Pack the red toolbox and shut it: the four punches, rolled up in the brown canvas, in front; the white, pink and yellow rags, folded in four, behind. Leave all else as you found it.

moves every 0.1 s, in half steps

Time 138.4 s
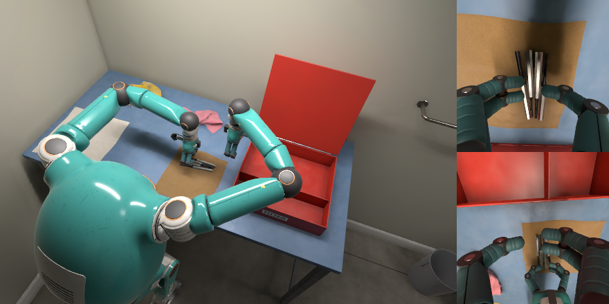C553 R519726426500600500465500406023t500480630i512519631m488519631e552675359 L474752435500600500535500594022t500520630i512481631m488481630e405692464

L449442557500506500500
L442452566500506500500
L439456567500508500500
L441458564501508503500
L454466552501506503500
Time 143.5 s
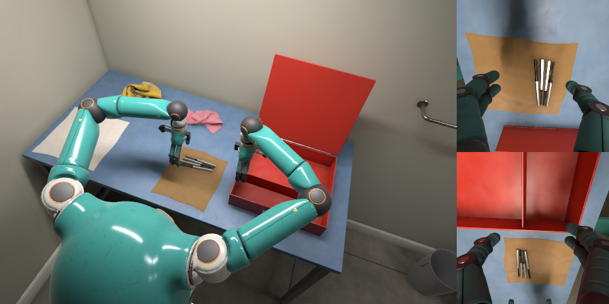C553 R528727408500600500476500403098t500441645i512555646m488557646e571675345 L466736429500600499532501595099t500560646i512444647m488443647e391684430

R473506529500502500500t500505500i500487500m500488500 L507504522t500495500i500511500m500511500
R474506527t500506500i500487500m500488500 L507504522500500500500t500494500i500511500m500511500
R474504527499502502500t500507500i500488500m500488500 L505504521t500493500i500512500m500511500
R474504527t500508500i500488500m500488500 L505504521497500501500t500492500i500512500m500512500
R476504528t500509500i500488500m500488500 L507504522497502501500t500491500i500512500m500512500
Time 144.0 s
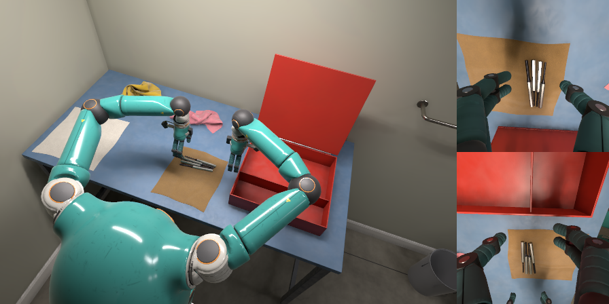C553 R521728415500600499474499403070t500451646i512537646m488538647e565677354 L467737435499600497532503595072t500550646i512461647m488460647e393685431

R476504528500502500500t500509500i500488500m500488500 L507502522t500491500i500512500m500512500
R473504529t500509500i500488500m500488500 L507502522t500491500i500512500m500512500
R473504529t500511500i500495500m500494500 L507504522500500500500t500491500i500510500m500511500
R473504529500502500500t500512500i500496500m500495500 L507504522t500489500i500506500m500506500
R474504527t500512500i500498500m500496500 L505504521497502501500t500488500i500504500m500504500
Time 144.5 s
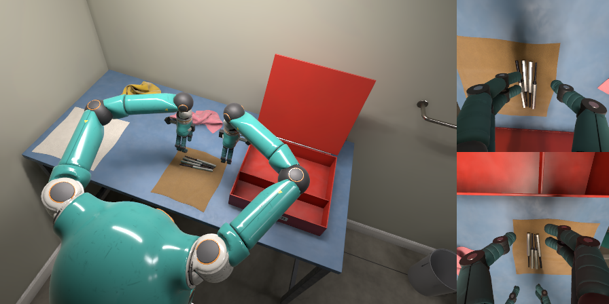C553 R514729423500600499472499404041t500467646i512525646m488526647e559678363 L469738441499600497533504594042t500535646i512475647m488475647e396686430

R474504527t500502500i500499500m500498500 L505504521t500488500
R476506528500502500500t500510497i500490498m500490498 L508508520t500494498i500506498m500506498
R476506528t500505500i500499500m500499500 L508510520t500499500i500501500m500501500
R476508528t500512497i500493498m500493498 L506512519500500500500t500498500i500499500
R476510528500502500500t500501501i500504501m500503501 L504512518
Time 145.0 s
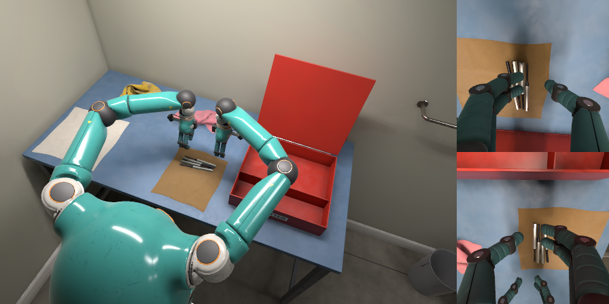C553 R508731431500600498471498404023t500479644i512519645m488519645e552679370 L470740446498600495534505594031t500526646i512478646m488478647e399688430

R479516527499502502500 L505514516
R482522525499504502500 L505516516
R485526524 L506518514
R488528523499504502500 L505518512
R491532520497504501500 L505518512
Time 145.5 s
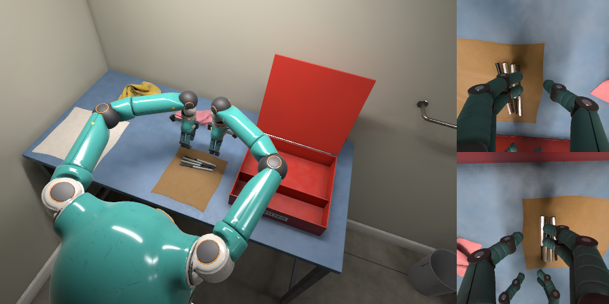C553 R503738437498600497468496405029t500476645i512523647m488523647e545682376 L472745450498600495534505594030t500525646i512477646m488477647e401690430

R492534519 L504518509
R492532519500502500500 L503520506
R494534515499504502500 L502522505
R494536511 L501522503
R496536507 L502522501
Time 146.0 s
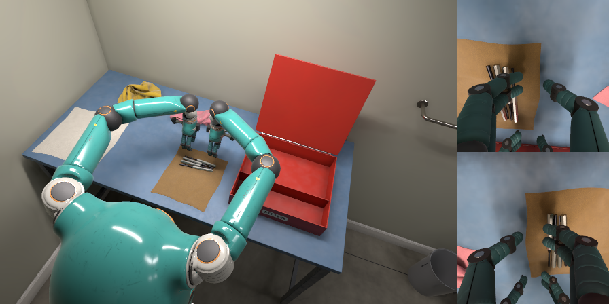C553 R502747441498600495466495406030t500476645i512523647m488523647e541688379 L472750452498600496534505594030t500525646i512477646m488477647e402693430

R498534504 L500522500
R499532502 L500520500
R500528500 L500516500
R500522500 L500512500
R500512500 L500506500
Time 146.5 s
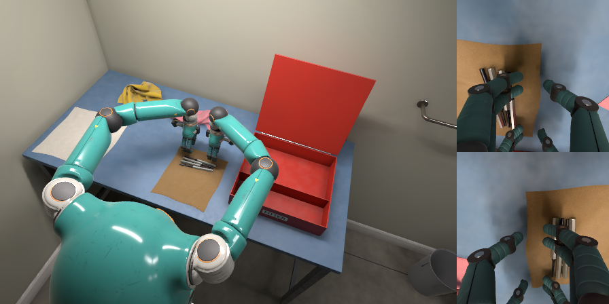C553 R501755441498600496466495406030t500476645i512523647m488523647e541692380 L472755452498600496534505594030t500525646i512477646m488477647e402695430

hold
R500500500
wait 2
R500506500 L500508500
R501516498498500499500 L501516498
R501522498 L499522497497502501500
R500522500 L499522497
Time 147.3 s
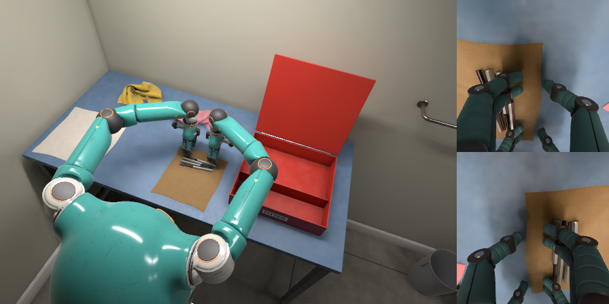C553 R502758441498600495466494406030t500476645i512523647m488523647e540694380 L472758451498600495535505594030t500525646i512477646m488477647e403697430

R500516500500502500500 L500516500
L500506500
R500504500
hold
Rt500500501i500499500m500498500 Lt500498500i500501500m500502500
Rt500504501i500495500m500495500 Lt500495500i500505500m500505500
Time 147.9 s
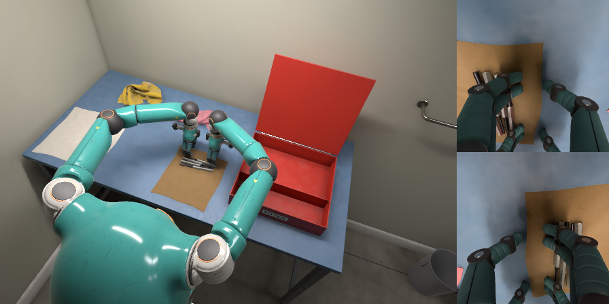C553 R502759441498600495465495406029t500477645i512523647m488522647e540694380 L472759451498600495535505594030t500524645i512477646m488478647e403698430

Rm500495500 Lm500505500
Rt500505500i500495500m500495500 Lt500495500i500505500m500506500
Rt500506500i500495500m500495500 Lt500495500i500505500m500506500
Rt500506500i500495500m500495500 Lt500495500i500505500m500506500
Rt500505500i500495500m500495500 Lt500495500i500505500m500506500
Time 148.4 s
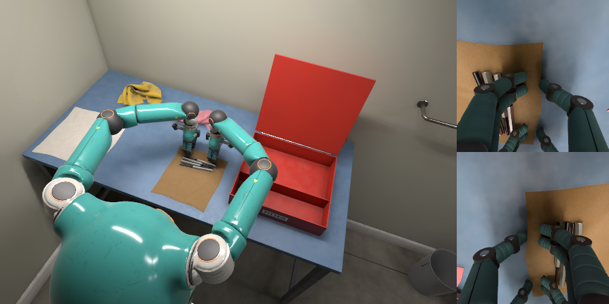C553 R502759441498600495465495406015t500483646i512516647m488515647e540694380 L472759451498600495535505594014t500517645i512485647m488486647e403698430

Rt500506500i500495500m500495500 Lt500496500i500505500m500506500
Rt500506500i500495500m500495500 Lt500496500i500505500m500506500
Rt500505500i500495500m500494500 Lt500496500i500505500m500506499
Rt500505500i500495500m500494500 Lt500496500i500505500m500506499
Rt500505500i500495500m500494500 Lt500496500i500505500m500506500
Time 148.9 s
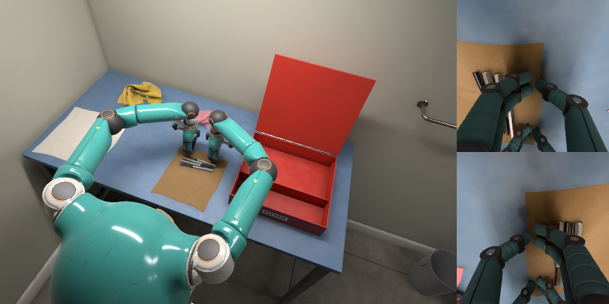C553 R502759441498600495465495406000t500491646i512509647m488508647e540694380 L472759451498600495535505594001t500511645i512491647m488494646e403698430

Rt500505500i500495500m500494500 Lt500496500i500505500m500505500
Rt500505500i500495500m500494500 Lt500496500i500506500m500504500
Rt500505500i500494500 Lt500495500i500506500
Rt500510496i500492497m500491496 Lt500495500
Rt500523486i500482490m500480489 Lt500494499
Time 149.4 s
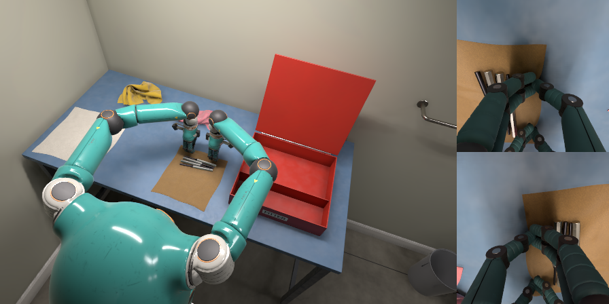C553 R501759441498600495465495406000t500496646i512503647m488503648e540694380 L473759451498600495535506594000t500507646i512496648m488498647e403698430

Rt500532477i500474484m500472483 Lt500496498i500505498m500504498
Rt500531477i500474484 Lt500483491i500515493m500514493
Rm500474484 Lt500473482i500524486m500523487
Rt500523482m500481487 Lt500470478i500526483m500526484
Rt500518485i500485490m500485490 Lm500524484
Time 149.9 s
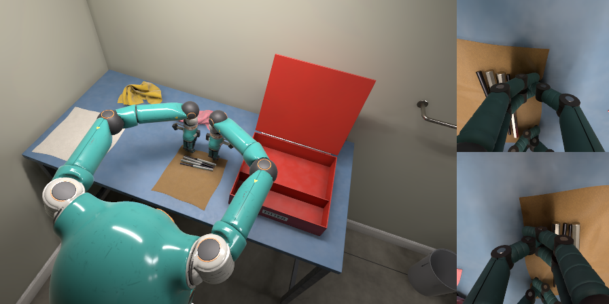C553 R502760441498600495465494406000t500510639i512492641m488491641e540695380 L473760451498600495535506594000t500500643i512502645m488503645e403698430

Rt500518486 Lt500474481i500523485
Rt500516488 Lt500480485i500517489m500516489
Rt500484508i500512505m500514505 Li500514491m500514491
Rm500513505
Lt500484488i500515490
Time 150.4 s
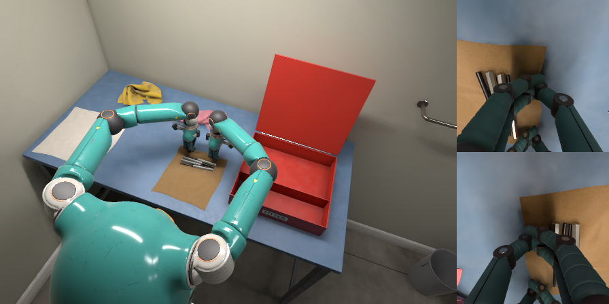C553 R502760441498600495465495406000t500509639i512496643m488494643e540695380 L472760451498600495535506594000t500491638i512509641m488510641e403698430

Rt500517487i500482489m500482489 Lt500484489
Rt500518486i500481488m500481488
Rt500517487m500483489
Rt500516488m500486491
Ri500485491m500486491
Rt500484507i500512506m500513506
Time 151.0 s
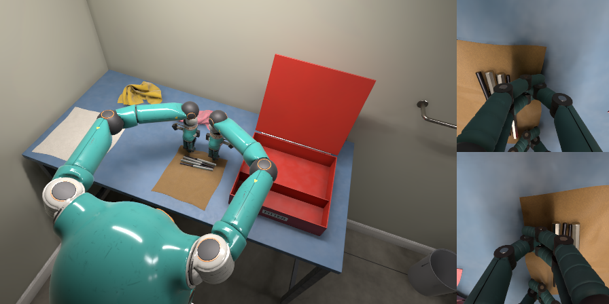C553 R502760441498600495465495406000t500511639i512492642m488491642e540695380 L472760451498600495535506594000t500490639i512509642m488509642e403698430

hold
Rt500485506
Rt500513492i500486492m500487492
Rt500519486i500481487m500481488
Rt500518487i500482488m500483489
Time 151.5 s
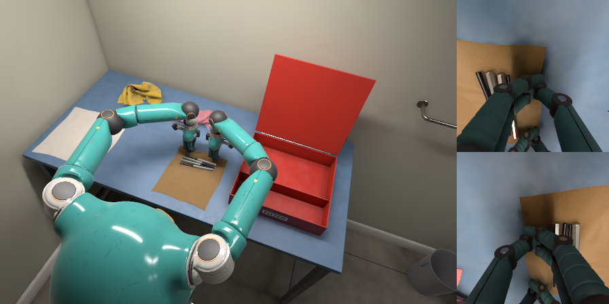C553 R502760441498600495465495406000t500511638i512492642m488490641e540695380 L472760451498600495535506594000t500490638i512509642m488509642e403698430

Ri500484489
Ri500485490
Rt500486507i500511505m500512505
Rt500484506i500512505m500513505
Rt500508494i500491495m500492495
Rt500519485i500481487m500481488
Rt500518487i500482488m500483489
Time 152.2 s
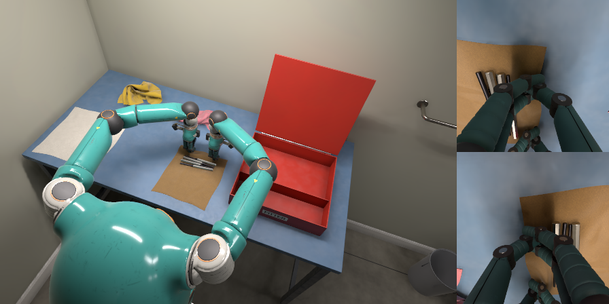C553 R502760441498600495465495406000t500511638i512492641m488490641e540695380 L472760451498600495535506594000t500490639i512509642m488509642e403698430

Ri500484490
Ri500485491m500486491
Rt500484507i500512506m500514506
Ri500512505
Rt500486506i500511504
Rt500514492i500487492m500487493
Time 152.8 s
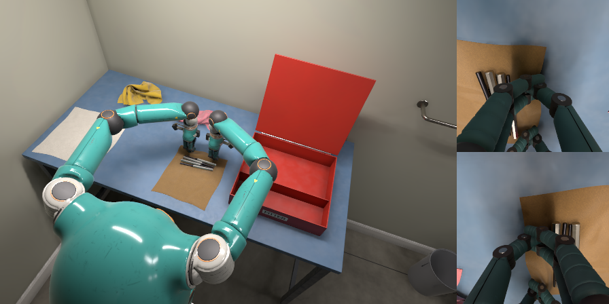C553 R502760441498600495465495406000t500508639i512495643m488494643e540695380 L472760451498600495535506594000t500490638i512509642m488509642e403698430

Rt500519486i500481487m500481488
Rt500518487i500482489m500483489
Ri500484490
hold
Ri500485490
Rt500484507i500512505m500513505
Rt500484506
Rt500503497i500495497m500496498
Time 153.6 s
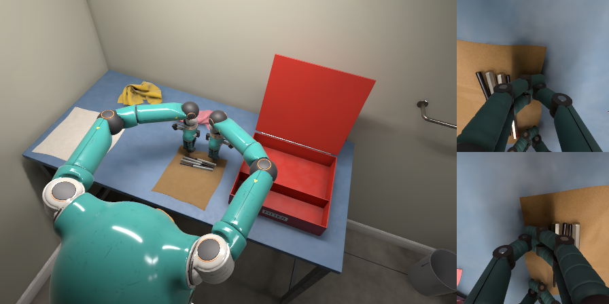C553 R502760441498600495465495406000t500508640i512495644m488494643e540695380 L472760451498600495535506594000t500490639i512509642m488509642e403698430

Rt500515490i500485491m500486492
Rt500519486i500482488m500483489
Rt500518487i500484490
Ri500485490
Rt500486506i500512505m500512505
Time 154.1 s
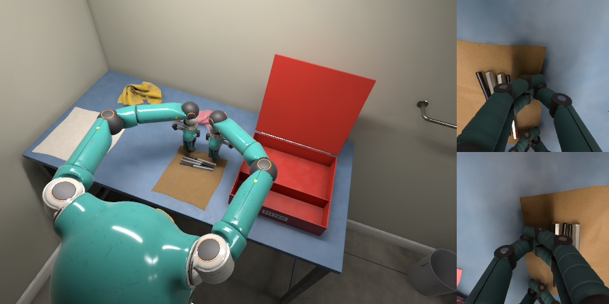C553 R502760441498600495465495406000t500511639i512492642m488490641e540695380 L472760451498600495535506594000t500490638i512509642m488509642e403698430

Rt500484506m500514505
Rt500485506m500512505
Rt500516490i500485491m500485492
Rt500519487i500482488m500482489
Ri500483489
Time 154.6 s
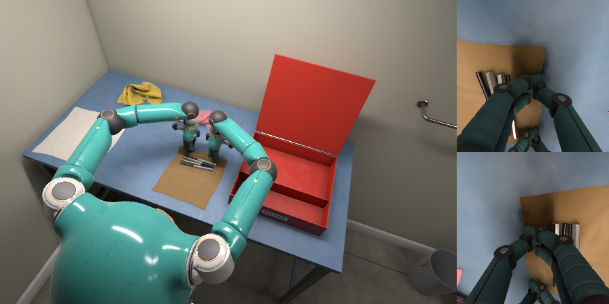C553 R502760441498600495465495406000t500511638i512492642m488490642e540695380 L472760451498600495535506594000t500490639i512509642m488509642e403698430

hold
Rm500486490
Rt500484506i500512505m500514505
hold
Rt500486506i500511505m500512505
Rt500515491i500486492m500487493
Rt500520487i500482489m500482490
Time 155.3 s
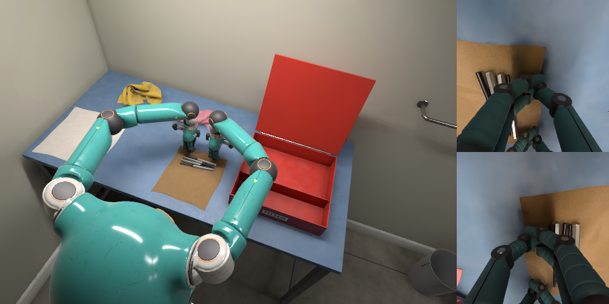C553 R502760441498600495465495406000t500509639i512493642m488492642e540695380 L472760451498600495535506594000t500490638i512509642m488509642e403698430

Rm500484490
hold
hold
Rt500484506i500512505m500514505
hold
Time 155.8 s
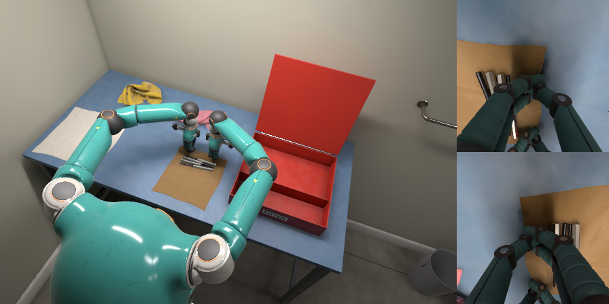C553 R502760441498600495465495406000t500509639i512494643m488493643e540695380 L472760451498600495535506594000t500490639i512509642m488509642e403698430

Rm500512505
Rt500514491i500486492m500487493
Rt500519487i500482488m500482489
Rm500484490
Ri500485491
hold
Rt500484507i500513506m500514506
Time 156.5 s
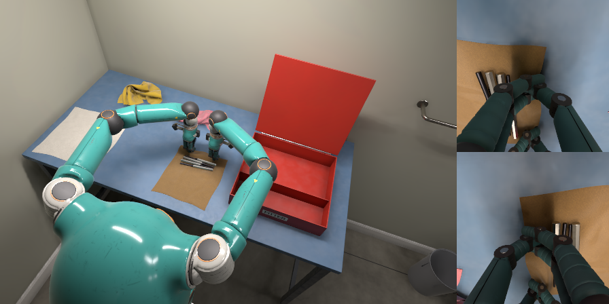C553 R502760441498600495465495406000t500511639i512491642m488490641e540695380 L472760451498600495535506594000t500490638i512509642m488509642e403698430

hold
Ri500511504
Rt500515490i500486491m500487492
Rt500520485i500482488m500482488
Rt500519487m500484490
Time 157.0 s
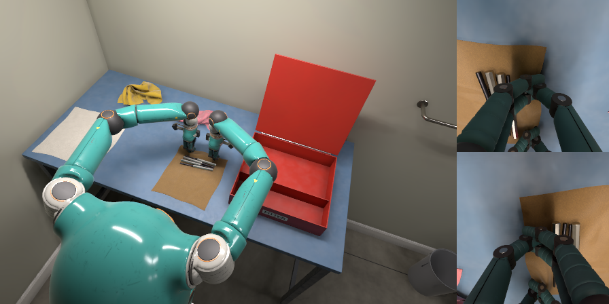C553 R502760441498600495465495406000t500511638i512492642m488490641e540695380 L472760451498600495535506594000t500489639i512509642m488509642e403698430

Rt500517488
Rt500516488i500485491
Rt500484507i500512506m500514506
Ri500512505
Ri500511504m500512505
Rt500520485i500482488m500482488
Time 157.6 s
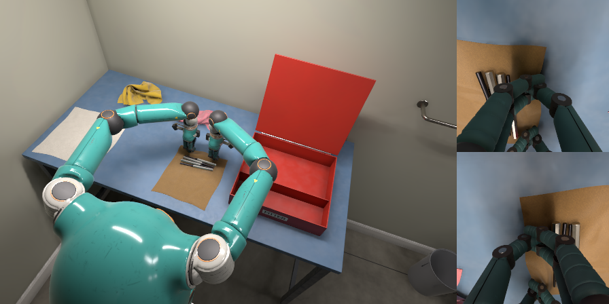C553 R502760441498600495465495406000t500508639i512495643m488493643e540695380 L472760451498600495535506594000t500490638i512509641m488509642e403698430

hold
Rt500518487m500484490
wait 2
Rt500484506i500512505m500514505
Rm500514506
Ri500511505m500512505
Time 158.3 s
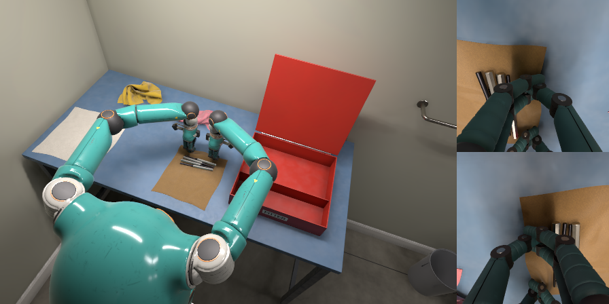C553 R502760441498600495465495406000t500507640i512494643m488493642e540695380 L472760451498600495535506594000t500490639i512509642m488509642e403698430

Rt500514492i500488494m500489494
Rt500521485i500482489m500483489
Rt500519486m500484490
Rt500517487i500485490
Rm500486491
Rt500484507i500513505m500514506
hold
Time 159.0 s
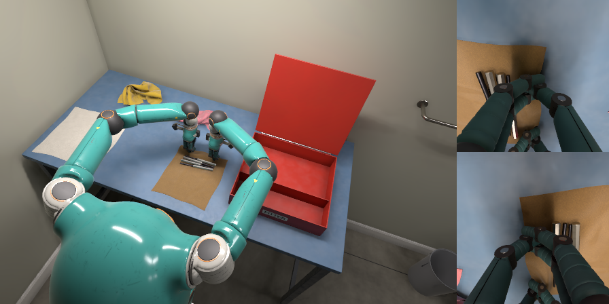C553 R502760441498600495465495406000t500509639i512493642m488491642e540695380 L472760451498600495535506594000t500490638i512509641m488510642e403698430

hold
Rt500510494i500490495m500491495
Rt500520486i500482489m500482489
hold
R498494499m500486491 L498494499
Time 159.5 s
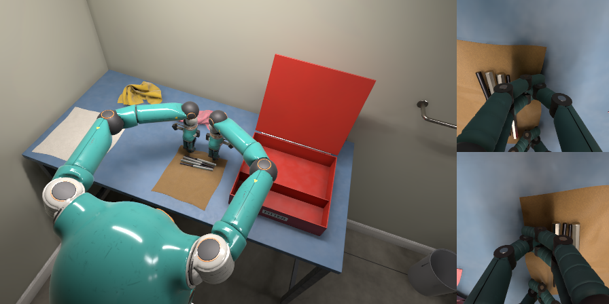C553 R502760441498600495465495406000t500511639i512491641m488490641e540695380 L472760451498600495535506594000t500490639i512509642m488509642e403698430

R499488497 L499486497
R500482496t500484506i500513505m500514505 L499482497
R498482495i500513506m500514506 L498482495500498500500t500485487
R497482496500498500500t500486505i500511505e501482498 L498482495
R497482496 L499482497t500485488
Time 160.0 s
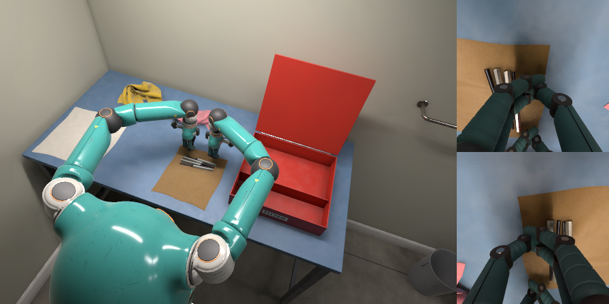C553 R501756440498600495466495406000t500507640i512494643m488493642e541692380 L472756450498600495534506594000t500490638i512510641m488510641e402696430

R499488497 L498488499t500485489
Ri500510504
Rt500488505i500511505 Lt500515507i500486505m500486505
hold
hold
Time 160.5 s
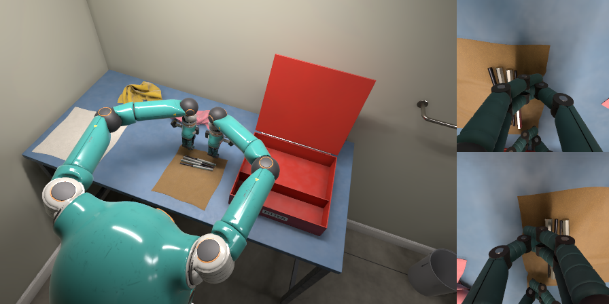C553 R501754440498600495466495406000t500506639i512494643m488493642e541691379 L472754450498600495534506594000t500492639i512505643m488506643e402695430

Rt500488505m500512505
Rm500512506 Lt500514506
Rt500487505 Lm500490504
Ri500512506 Li500490504
Rm500513506 Li500490505
Lm500489505
Lt500514506i500489505
Rt500487505
Ri500513506 Lt500514506
Lt500514506
Rt500487504
Lt500514506m500488506
Li500488506
Rm500515507
Lt500514505i500487506m500487506
Rt500487504 Lt500514505
Lt500514505
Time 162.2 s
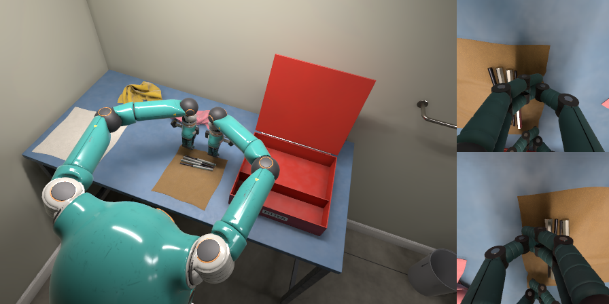C553 R501754440498600495466495406000t500503637i512492642m488490641e541691379 L472754450498600495534506594000t500495638i512506643m488507643e402695430

Lt500514505
hold
Rt500488504 Lt500514505
hold
Rt500484504i500519507m500520508 L500500500501500498500t500518506i500482507m500482507
R499502502503500499500t500476504i500527507m500523507 L502500501503500499500t500525506i500476507m500476507
Rt500470504i500533507m500528507 L502502501503500499500t500531505i500470507m500470507
R499502502503500499500t500471505i500532508m500534508 L501502498503500499500t500530505i500471507m500472507
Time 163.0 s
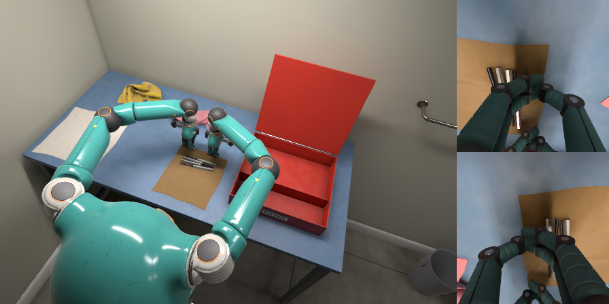C553 R501754440499600496466496406000t500498634i512491638m488491639e541691379 L472754450499600496534504594000t500500635i512508640m488508640e401695430

R499504502503500499500 L500504500503500499500
R499504502503500499500t500474507i500532512 L500504500503500499500t500527508m500471510
R499504502503500499500t500489503i500515503 L500504500503500499500
R498502504503500499500t500498502m500505500 L500502500504500497500
R498502504503500499500t500501501i500502499 L503502499504500497500i500470511
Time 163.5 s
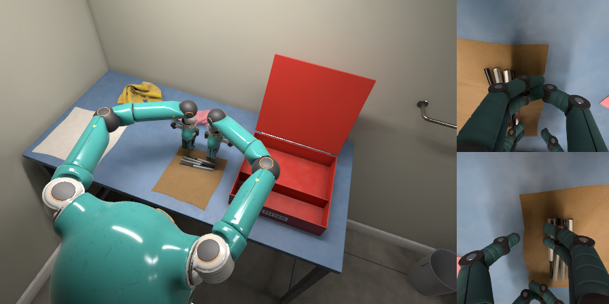C553 R501755441500600498466498406035t500472642i512524648m488524648e541691379 L472755450500600499534501594000t500503633i512508638m488508638e400695431

R497502501503500499500t500502501i500500499m500500499 L502502501503500499500
R497504501503502499500t500502501 L500504500503500499500m500471511
R499504502503500499500t500502502m500499500 L501502498503500499500t500515505i500478505m500477505
R499502502503500499500i500499500m500499500 L501502498503500499500t500503502i500491501
Rt500502501 Lt500499501i500496500m500495500
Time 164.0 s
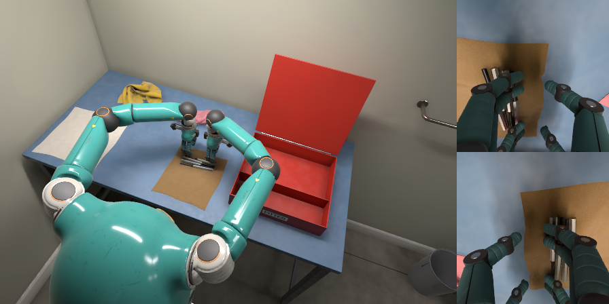C553 R500756441500600501466501406032t500474644i512523647m488523647e542691379 L472756450501600502534498594033t500527643i512477648m488477648e399695431

Lm500499500
Ri500500499m500500499 Lt500498501i500501499m500501499
Ri500500499
Rt500501501i500500499m500500499
R500502500 L499502502t500499501
R500508500 L500508500
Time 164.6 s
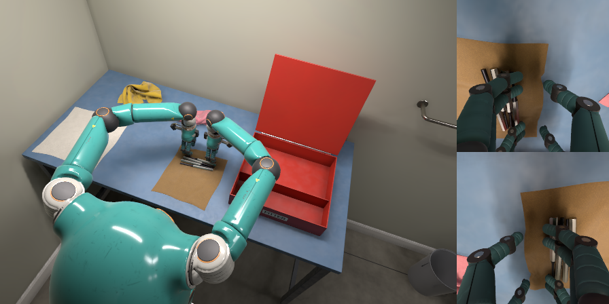C553 R500756441500600501465501406029t500476645i512522646m488522646e542691379 L472756450501600502534498594030t500525645i512477647m488477647e399695431

R500516500 L500516500
R500520500503500499500 L500520500t500499500
R500518500 L500520500i500501499m500501499
R500512500 L500512500
Rm500500501 L500508500
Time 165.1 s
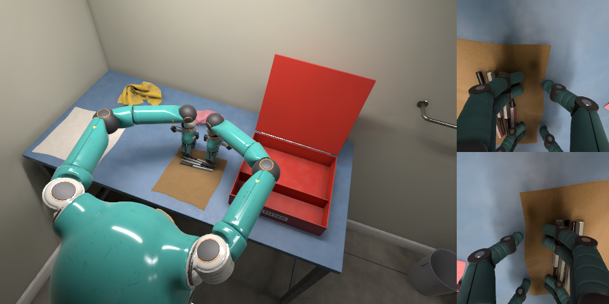C553 R500759441501600502465503406028t500477645i512522646m488522646e542693379 L472759450501600502534498594028t500524645i512478646m488478646e399697431

hold
Ri500501501m500501501 Li500499501m500499501
hold
Rt500503500i500499501m500498501 Lt500497500i500501501m500502501
Rt500505500i500497501m500496501 Lt500496501i500504501m500504501
Ri500496500 Lt500496500m500504500
Rt500505500i500496500m500496500 Lt500495500i500504500m500505500
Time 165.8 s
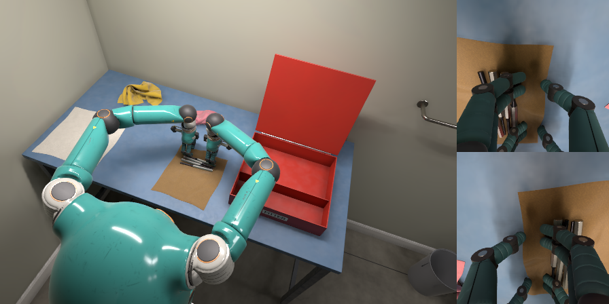C553 R500759441500600502465502406020t500481645i512518646m488518646e542693379 L472759450501600501534498594021t500520646i512482646m488482646e400697431

Rt500504500i500496500m500495500 Lt500495500i500505500m500505500
Rt500504500 Lt500495500
Rt500504501i500497501m500496501 Lt500495500i500504500m500504500
Rt500504500i500497501m500496501 Lt500495500i500504501m500504501
Rt500505500i500497501m500496501 Lt500495500m500504501
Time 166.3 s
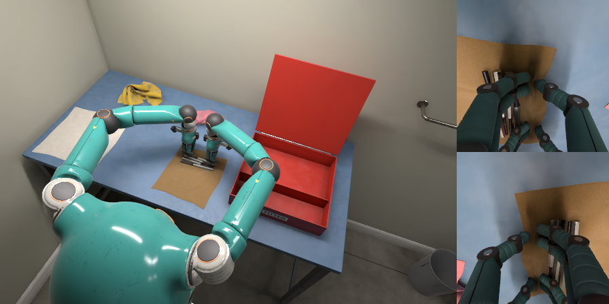C553 R500759441500600502465502406008t500487646i512513646m488512647e542693379 L472760450501600502534498594007t500512646i512488646m488488646e399697431

Rt500506499i500496500m500495500 Lt500495500i500504501m500504501
Rt500505500i500496500m500495500 Lt500495500i500504500m500505500
Rt500505500i500496500m500495500 Lt500495500i500505500m500505500
Rt500505500i500496500m500495500 Lt500495500i500505500m500505500
Rt500506500i500496501m500495500 Lt500494499m500505500
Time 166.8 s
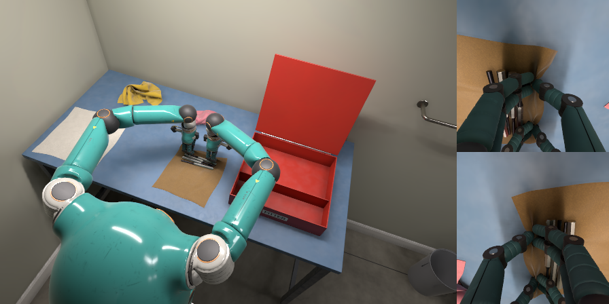C553 R500759441500600503465503406000t500493646i512507646m488507647e542693379 L472759450501600502534498594000t500507647i512493647m488493647e399697431

Rt500506499i500496500m500495500 Lt500498499i500505500m500506500
Rt500501499i500495500m500500499 Li500506500m500502500
Ri500494499 Lt500495498i500503499m500503499
Rt500505498i500498499m500497499 Lt500488495i500506497m500507497
Rt500511496i500495497m500492498 Lt500482492i500510495m500511495
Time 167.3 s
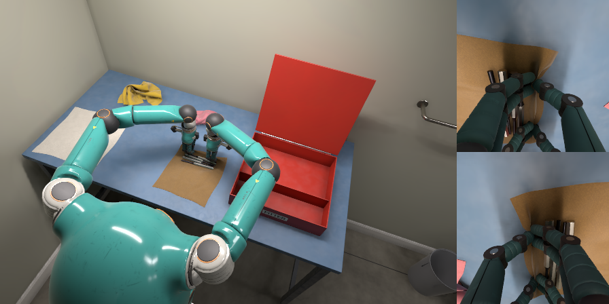C553 R500759441501600503465503406000t500494646i512505647m488505646e542693379 L472759450501600502534498594000t500508647i512495647m488495647e399697431

Rt500516493i500491496m500489496 Lt500481491i500512494m500513494
Rt500517491i500488494m500488494
hold
hold
Ri500489495
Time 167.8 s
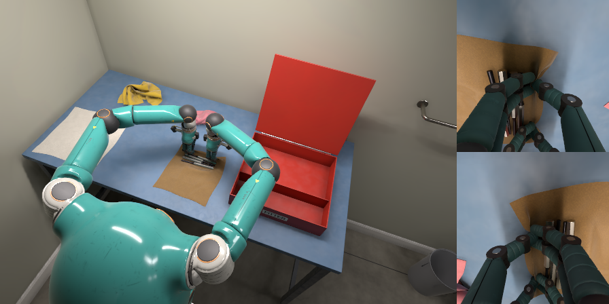C553 R500759441501600503465503406000t500499644i512504646m488503646e542693379 L472759450501600502534498594000t500507647i512495647m488495647e399697431

hold
hold
R501504498 L497502501502500501500
R502498496501498498500 L498498499
R501492494 L496490498504500500500
R499486493504500497500 L496482495507500499500
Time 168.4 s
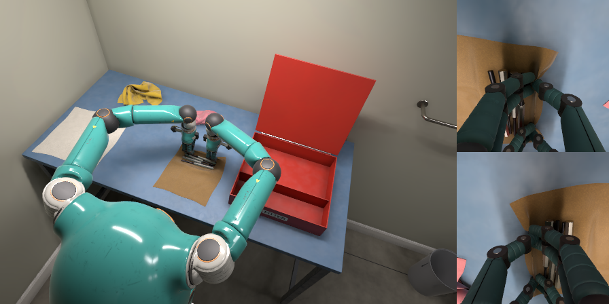C553 R500758441501600503466503406000t500501643i512502645m488502646e543692379 L472758450501600504534496594000t500507647i512495647m488495647e399697431

R498482492506500497500 L496482491508500498500
R497484489508500498500 L495484488508500498500
R498486487508500498500 L495484488508500498500
R497486489508500498500 L495484488506500497500
R496488491506500497500 L496488491505500498500
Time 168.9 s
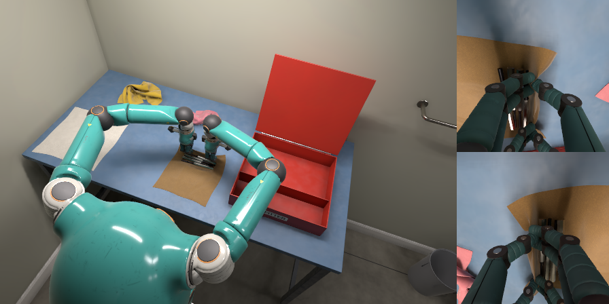C553 R499754438504599510466511407000t500501643i512502645m488502646e546688376 L471754447504599511534488593000t500507647i512495647m488495647e395694431

R497492494505500498500i500492496 L497492494505500498500
hold
hold
Rt500499500i500499500m500498499
hold
Rm500497499
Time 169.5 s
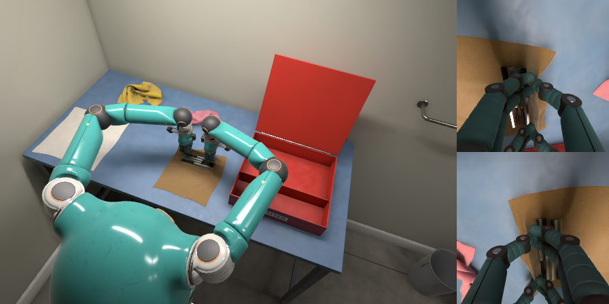C553 R499753437505599513466514407000t500499643i512502645m488503646e547688376 L471753446504599514534486593000t500507647i512495647m488495647e394693431

Rt500503498i500497498m500495498
Rt500499500i500500499m500498500
Rt500496501i500503501m500501501
Rm500501500
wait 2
Rt500498500i500502500
hold
R503500499497500501500t500494501i500505501m500504501
R506500501t500484503i500515503m500514502
R511502501495500502500t500475503i500524503m500523502
